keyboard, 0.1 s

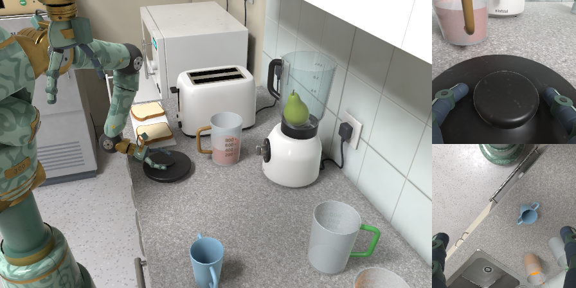R -203 241 509, 0 100 0, 47 0 88, 83, tips 0 -50 96, 0 49 97. L -149 684 915, 95 31 -9, -9 -1 -100, 58, tips 0 36 96, 0 -33 97. Camera 720, 0 56 83, 100 0 0

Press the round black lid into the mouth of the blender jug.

L> x7 index 0 1 0
